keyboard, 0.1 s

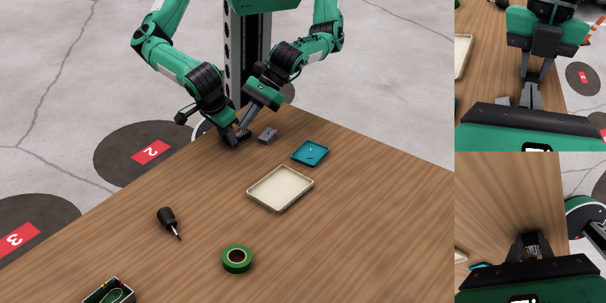R -11 811 1114, 27 94 20, -60 0 80, 34. L 30 787 1140, -56 71 -43, -60 0 80, 2. Camera 1651, -1 61 79, 100 2 0

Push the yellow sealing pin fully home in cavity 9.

R> x10 L> f1 w1 z2
